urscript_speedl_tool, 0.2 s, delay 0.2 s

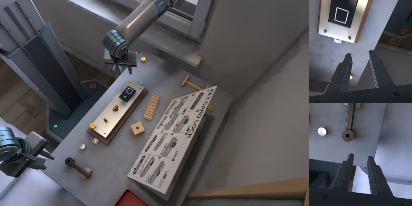R -366 744 123, 0 100 0, -51 0 -86, 30. L -101 735 544, 3 96 28, -100 0 9, 38. Base. Camera 852, 5 89 45, 100 -5 0

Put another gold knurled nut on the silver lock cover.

speedl(in_tool([0.000, 0.000, 0.000, 0.00, 0.00, 0.00]), a=5) # right
rq_move(195) # right
speedl(in_tool([-0.222, -0.080, 0.173, 0.13, -0.31, 0.26]), a=5) # left
rq_move(174) # left
set_base([0.000, 0.000, 0.00])
